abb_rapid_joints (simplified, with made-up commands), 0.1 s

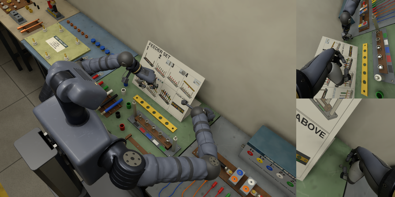R joints 63 34 -84 81 36 -55 62, 644 -170 830, 0 0 -100, 100 -1 0, 9, tips 18 30 106, 18 64 108, 6 44 74, -10 40 66, -22 39 59. L joints 48 39 -42 121 59 -84 3, 483 105 1016, 10 7 -99, -57 82 0, 9, tips 17 -30 106, 18 -64 108, 6 -43 74, -10 -40 66, -22 -39 59. Torso joints 729. Base. Camera -94 -491 2027, 42 43 -80, 72 -70 0
T_ROB_R: MoveAbsJ [62.7,34.3,-84.0,81.0,35.8,-55.4,62.1], v10, fine, tool0;
T_ROB_R: g_MoveTo 8.9;
T_ROB_R: Set_thumb [17.5,30.0,106.2];
T_ROB_R: Set_index [17.7,64.2,107.6];
T_ROB_R: Set_middle [6.3,43.6,74.2];
T_ROB_R: Set_ring [-9.9,40.4,65.9];
T_ROB_R: Set_little [-21.5,39.0,59.3];
T_ROB_L: MoveAbsJ [48.3,38.7,-42.5,121.2,59.3,-83.8,3.4], v10, fine, tool0;
T_ROB_L: g_MoveTo 9.3;
T_ROB_L: Set_thumb [17.3,-29.6,106.1];
T_ROB_L: Set_index [17.7,-64.3,108.1];
T_ROB_L: Set_middle [6.5,-43.5,74.2];
T_ROB_L: Set_ring [-9.7,-40.4,66.0];
T_ROB_L: Set_little [-21.6,-39.2,59.1];
Set_torso [728.8];
Set_base [0.0,0.0,0.0];

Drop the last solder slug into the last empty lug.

T_ROB_R: MoveAbsJ [62.4,34.1,-84.0,80.6,35.5,-55.1,62.1], v20, fine, tool0;
T_ROB_R: g_MoveTo 10.5;
T_ROB_R: Set_thumb [17.5,28.0,106.2];
T_ROB_R: Set_index [17.8,65.2,107.6];
T_ROB_R: Set_middle [6.3,43.9,73.9];
T_ROB_R: Set_ring [-10.0,40.5,65.5];
T_ROB_R: Set_little [-20.7,38.9,59.5];
T_ROB_L: g_MoveTo 9.8;
T_ROB_L: Set_thumb [17.2,-29.5,106.1];
T_ROB_L: Set_index [17.7,-64.7,107.3];
T_ROB_L: Set_middle [5.7,-43.6,74.5];
T_ROB_L: Set_ring [-9.7,-40.4,66.2];
T_ROB_L: Set_little [-21.4,-39.2,59.1];
